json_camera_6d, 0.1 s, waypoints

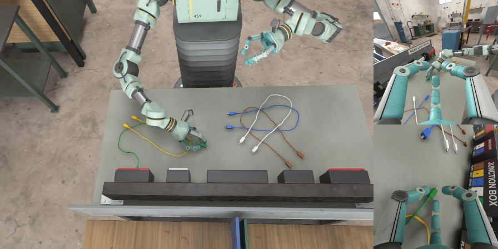R 63 77 1194, 80 47 37, -3 66 -75, 30, tips 0 -23 147, 20 12 147, -20 12 147. L 226 -249 990, -83 56 -6, -56 -83 -4, 29, tips 0 23 146, 20 -11 147, -20 -11 147. Base. Camera 1988, -7 -42 -90
{"right": {"position": [0.063, 0.077, 1.194], "rotation": [0.594, -0.591, -0.546, -0.035, 0.659, -0.751], "gripper": 0.030, "thumb": [0.000, -0.023, 0.147], "index": [0.020, 0.012, 0.147], "middle": [-0.020, 0.012, 0.147]}, "left": {"position": [0.226, -0.249, 0.990], "rotation": [0.073, 0.000, -0.997, -0.557, -0.829, -0.040], "gripper": 0.029, "thumb": [0.000, 0.023, 0.146], "index": [0.020, -0.011, 0.147], "middle": [-0.020, -0.011, 0.147]}, "base": [0.000, 0.000, 0.000]}

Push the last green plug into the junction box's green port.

{"right": {"position": [0.071, 0.085, 1.202], "rotation": [0.593, -0.589, -0.548, -0.037, 0.660, -0.750], "gripper": 0.018, "thumb": [0.000, -0.014, 0.147], "index": [0.013, 0.008, 0.147], "middle": [-0.013, 0.007, 0.147]}, "left": {"position": [0.226, -0.250, 0.990], "rotation": [0.072, -0.001, -0.997, -0.557, -0.830, -0.039], "gripper": 0.030, "thumb": [0.000, 0.023, 0.146], "index": [0.020, -0.011, 0.146], "middle": [-0.020, -0.011, 0.146]}, "base": [0.000, 0.000, 0.000]}
